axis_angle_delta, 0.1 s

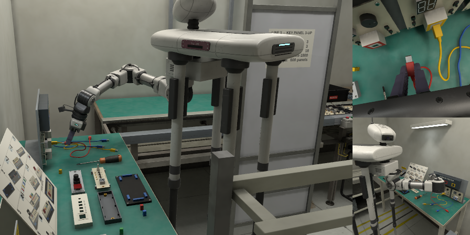R 563 408 82, 23 33 -92, 83 -56 0, 14. Base. Camera -837 1259 677, 63 -72 -28, -75 -66 3

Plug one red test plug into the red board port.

position: -1.8 2.6 -1.4; rotation: 0.00 0.00 1.00 5.0; gripper: 0.0
base: 0.0 0.0 0.0
